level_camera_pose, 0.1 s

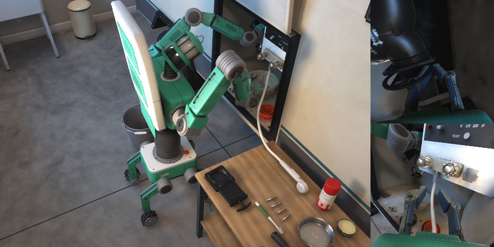R 392 1143 1558, 48 0 88, 88 0 -48, 26. L 533 1000 1908, 85 -21 48, -18 -98 -11, 6. Base. Camera 2037, -1 69 72, 100 1 0
R598786640548500588588500452026 L633750727585479548482402489006 B500500500

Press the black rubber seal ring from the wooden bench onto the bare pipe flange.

L634750727585479548482402489000
